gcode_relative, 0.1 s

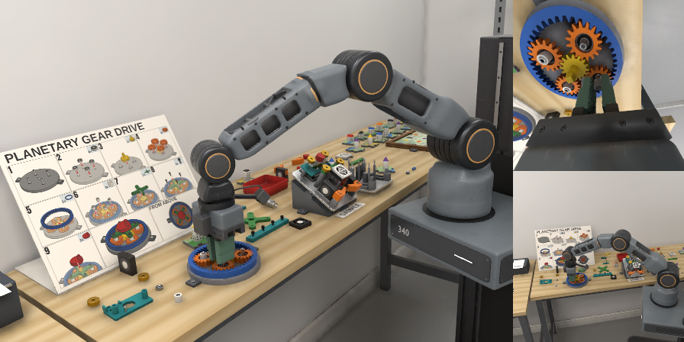R 633 -70 50, 0 -1 -100, -24 97 -1, 13. Base. Camera 951 747 482, -43 -86 -29, -88 46 -7

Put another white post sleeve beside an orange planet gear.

G91 G1 X0.0 Y0.0 Z-1.3 A0.2 B-0.1 C0.0 S5.9
